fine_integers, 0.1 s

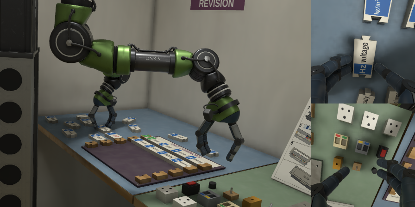R 430 -311 134, -1 0 -100, -68 73 1, 52, tips 0 -35 146, 12 34 147, -12 34 147. L 185 380 18, -1 0 -100, -91 -42 1, 43, tips 0 30 145, 12 -30 146, -12 -30 146. Base. Camera 35 -1212 449, 23 95 -20, 97 -22 7
42985,-31128,13395,11532,-29176,-96,5172,0,-3492,14595,1151,3400,14680,-1152,3380,14674,18503,37993,1840,26380,-16960,-53,4336,0,3032,14490,1152,-3037,14602,-1152,-2992,14640,0,0,0

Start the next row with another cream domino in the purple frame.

42977,-31141,13391,11530,-29172,-102,5197,0,-3486,14600,1152,3433,14684,-1152,3434,14679,18495,38007,996,26402,-16947,-38,3668,0,2632,14490,1151,-2637,14602,-1152,-2492,14640,0,-5,-1
